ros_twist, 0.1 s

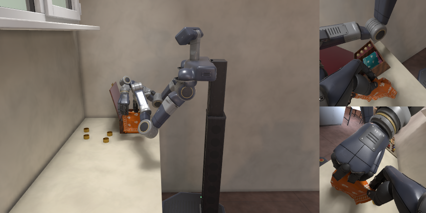R 486 -41 995, 0 2 -100, -14 99 2, 0, tips 16 31 123, 21 46 124, 4 45 125, -12 47 122, -28 85 110. L 386 -56 995, 0 0 -100, -14 99 0, 0, tips 15 -36 124, 21 -50 126, 9 -51 126, -12 -47 122, -28 -49 110. Base. Camera 69 1541 1542, 11 -95 -29, -99 -12 0

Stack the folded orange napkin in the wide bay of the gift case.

right_twist: {linear: {x: 0.023, y: -0.130, z: -0.016}, angular: {x: 0.00, y: 0.00, z: 0.00}}
right_gripper: {position: 0.000}
right_thumb: {thumb_x: 0.000, thumb_y: 0.000, thumb_z: 0.000}
right_index: {index_x: 0.000, index_y: 0.000, index_z: 0.000}
right_middle: {middle_x: 0.000, middle_y: 0.000, middle_z: 0.000}
right_ring: {ring_x: 0.000, ring_y: 0.000, ring_z: 0.000}
right_little: {little_x: 0.000, little_y: 0.000, little_z: 0.000}
left_twist: {linear: {x: 0.018, y: -0.129, z: -0.010}, angular: {x: 0.00, y: 0.00, z: 0.00}}
left_gripper: {position: 0.000}
left_thumb: {thumb_x: 0.000, thumb_y: 0.000, thumb_z: 0.000}
left_index: {index_x: 0.000, index_y: 0.000, index_z: 0.000}
left_middle: {middle_x: 0.000, middle_y: 0.000, middle_z: 0.000}
left_ring: {ring_x: 0.000, ring_y: 0.000, ring_z: 0.000}
left_little: {little_x: 0.000, little_y: 0.000, little_z: 0.000}
cmd_vel: {linear: {x: 0.000, y: 0.000}, angular: {z: 0.00}}
